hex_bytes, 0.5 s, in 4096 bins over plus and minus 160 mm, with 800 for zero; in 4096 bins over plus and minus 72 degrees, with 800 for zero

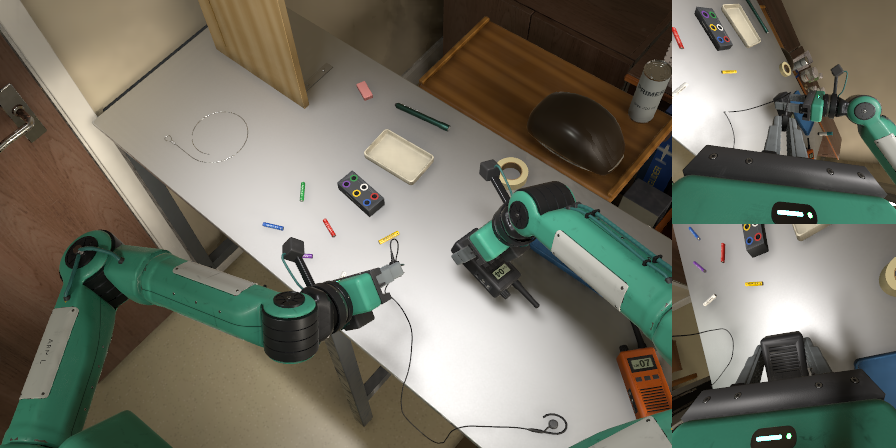R 101 1072 551, -40 89 20, 75 20 64, 55. L -34 948 454, 60 53 59, 73 -66 -15, 9. Camera 1149, -10 86 49, 99 12 0

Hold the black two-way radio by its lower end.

8AE6446149C1A4FA829CF5CB9B4A8F800800800FFF
